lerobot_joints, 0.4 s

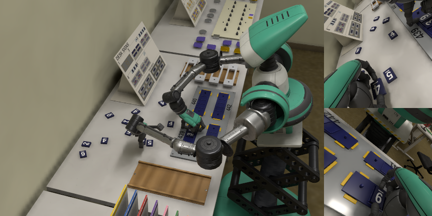R joints 93 -1 -90 74 114 -98 -103, 374 100 794, 1 -3 -100, -100 -2 -1, 21, tips 17 22 107, 17 70 108, 6 45 63, -10 43 55, -22 42 51. L joints 90 61 -79 83 116 -69 -64, 565 266 821, 0 0 -100, -21 98 0, 20, tips 17 -22 107, 18 -70 108, 6 -45 63, -10 -43 56, -22 -42 51. Torso joints 159. Base. Camera 118 1476 2023, 22 -76 -62, -96 -28 0
{"right_j1.pos": 92.7, "right_j2.pos": -0.9, "right_j3.pos": -89.9, "right_j4.pos": 74.1, "right_j5.pos": 113.9, "right_j6.pos": -98.2, "right_j7.pos": -103.4, "right_grip.pos": 21, "right_thumb_x.pos": 17.3, "right_thumb_y.pos": 21.6, "right_thumb_z.pos": 107.2, "right_index_x.pos": 16.9, "right_index_y.pos": 69.7, "right_index_z.pos": 107.7, "right_middle_x.pos": 6.2, "right_middle_y.pos": 44.6, "right_middle_z.pos": 62.8, "right_ring_x.pos": -10.0, "right_ring_y.pos": 43.2, "right_ring_z.pos": 55.4, "right_little_x.pos": -21.8, "right_little_y.pos": 41.8, "right_little_z.pos": 50.5, "left_j1.pos": 89.9, "left_j2.pos": 61.0, "left_j3.pos": -79.4, "left_j4.pos": 82.7, "left_j5.pos": 116.4, "left_j6.pos": -68.7, "left_j7.pos": -63.9, "left_grip.pos": 21, "left_thumb_x.pos": 17.1, "left_thumb_y.pos": -22.2, "left_thumb_z.pos": 106.7, "left_index_x.pos": 17.7, "left_index_y.pos": -70.3, "left_index_z.pos": 108.2, "left_middle_x.pos": 6.3, "left_middle_y.pos": -44.7, "left_middle_z.pos": 63.0, "left_ring_x.pos": -10.1, "left_ring_y.pos": -42.7, "left_ring_z.pos": 56.0, "left_little_x.pos": -21.7, "left_little_y.pos": -42.3, "left_little_z.pos": 50.6, "t1.pos": 159.1, "forward.pos": 0.0, "left.pos": 0.0, "turn_left.pos": 0.0}

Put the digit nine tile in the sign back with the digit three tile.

{"right_j1.pos": 92.9, "right_j2.pos": -0.8, "right_j3.pos": -89.6, "right_j4.pos": 74.3, "right_j5.pos": 114.1, "right_j6.pos": -98.5, "right_j7.pos": -103.1, "right_grip.pos": 25, "right_thumb_x.pos": 17.1, "right_thumb_y.pos": 19.0, "right_thumb_z.pos": 107.3, "right_index_x.pos": 16.9, "right_index_y.pos": 72.6, "right_index_z.pos": 107.9, "right_middle_x.pos": 6.2, "right_middle_y.pos": 44.6, "right_middle_z.pos": 62.7, "right_ring_x.pos": -10.1, "right_ring_y.pos": 43.5, "right_ring_z.pos": 55.3, "right_little_x.pos": -21.3, "right_little_y.pos": 41.3, "right_little_z.pos": 51.3, "left_j1.pos": 90.0, "left_j2.pos": 61.1, "left_j3.pos": -79.4, "left_j4.pos": 82.8, "left_j5.pos": 116.4, "left_j6.pos": -68.7, "left_j7.pos": -63.8, "left_grip.pos": 6, "left_thumb_x.pos": 17.3, "left_thumb_y.pos": -29.7, "left_thumb_z.pos": 104.2, "left_index_x.pos": 18.7, "left_index_y.pos": -62.1, "left_index_z.pos": 105.4, "left_middle_x.pos": 6.3, "left_middle_y.pos": -44.7, "left_middle_z.pos": 62.9, "left_ring_x.pos": -10.3, "left_ring_y.pos": -43.0, "left_ring_z.pos": 55.9, "left_little_x.pos": -21.2, "left_little_y.pos": -41.8, "left_little_z.pos": 51.3, "t1.pos": 159.1, "forward.pos": 0.0, "left.pos": 0.0, "turn_left.pos": 0.0}
